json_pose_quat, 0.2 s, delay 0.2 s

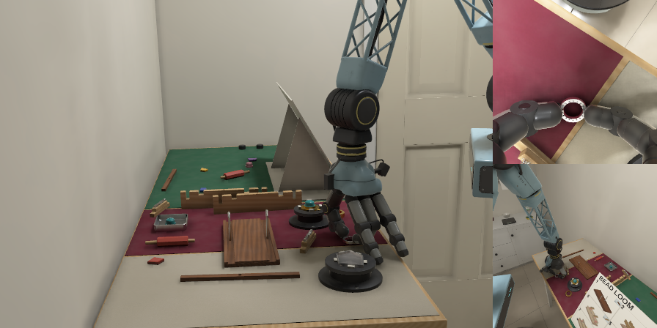R 410 316 7, 0 1 -100, -75 66 1, 22, tips 0 -25 158, 30 119 162, 0 20 160, -30 115 165. Base. Camera 225 1454 468, 33 -91 -25, -94 -33 -4
{"arm": {"position": [0.410, 0.316, 0.007], "rotation": [0.001, 0.411, -0.911, -0.003], "gripper": 0.022, "thumb": [0.000, -0.025, 0.158], "index": [0.030, 0.119, 0.162], "middle": [0.000, 0.020, 0.160], "ring": [-0.030, 0.115, 0.165]}, "base": [0.000, 0.000, 0.000]}

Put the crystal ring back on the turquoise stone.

{"arm": {"position": [0.422, 0.304, 0.063], "rotation": [0.001, 0.413, -0.911, -0.003], "gripper": 0.007, "thumb": [0.000, -0.022, 0.157], "index": [0.030, 0.107, 0.169], "middle": [0.000, 0.016, 0.159]}}
